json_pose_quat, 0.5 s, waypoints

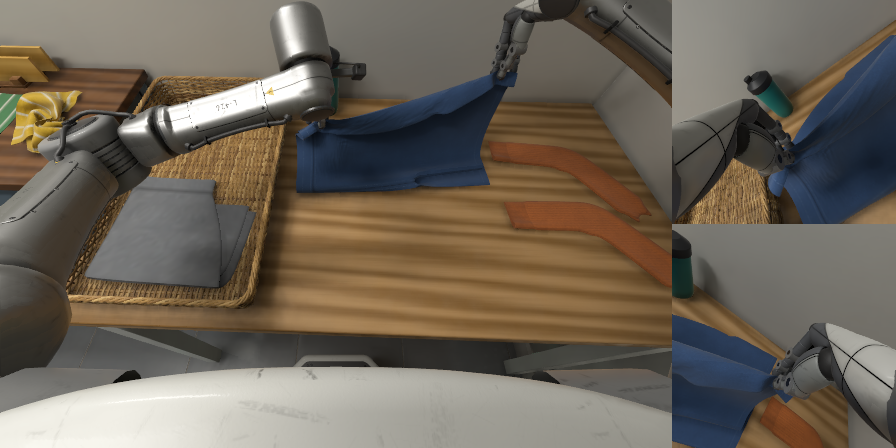R 713 -342 1003, -10 0 -99, 99 0 -10, 0, tips 17 40 135, 26 54 136, 10 56 136, -11 52 132. L 655 33 923, -5 0 -100, -100 0 5, 0, tips 17 -42 134, 25 -58 136, 6 -58 136, -11 -51 131. Base. Head 0 58. Camera 125 -2 1346, 52 0 -85, 0 -100 0
{"right": {"position": [0.713, -0.342, 1.003], "rotation": [0.036, -0.707, -0.705, 0.035], "gripper": 0.000, "thumb": [0.017, 0.040, 0.135], "index": [0.026, 0.054, 0.136], "middle": [0.010, 0.056, 0.136], "ring": [-0.011, 0.052, 0.132]}, "left": {"position": [0.655, 0.033, 0.923], "rotation": [0.017, 0.705, -0.709, -0.018], "gripper": 0.000, "thumb": [0.017, -0.042, 0.134], "index": [0.025, -0.058, 0.136], "middle": [0.006, -0.058, 0.136], "ring": [-0.011, -0.051, 0.131]}, "base": [0.000, 0.000, 0.000], "head": [0.002, 1.014]}

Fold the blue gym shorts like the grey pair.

{"right": {"position": [0.763, -0.342, 0.953], "rotation": [0.036, -0.708, -0.704, 0.036], "thumb": [0.023, 0.084, 0.111], "index": [0.018, 0.029, 0.123], "middle": [0.006, 0.043, 0.129]}, "left": {"position": [0.685, 0.033, 0.893], "rotation": [0.043, 0.704, -0.708, -0.045], "thumb": [0.022, -0.081, 0.112], "index": [0.019, -0.033, 0.123], "middle": [0.005, -0.043, 0.128]}, "head": [0.007, 1.003]}
